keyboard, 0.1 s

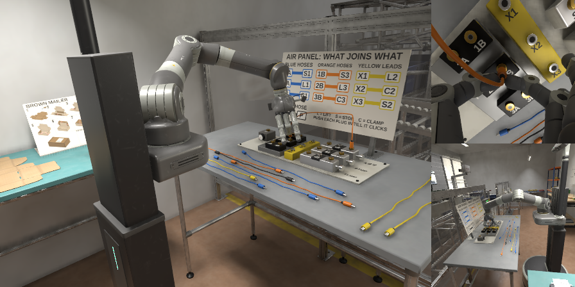R 292 435 1329, 16 98 -7, -13 -5 -99, 6, tips 0 -17 159, 30 94 176, 0 12 161, -30 103 173. Base. Camera 521, -3 32 95, 100 8 0

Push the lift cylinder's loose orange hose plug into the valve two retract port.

> x6
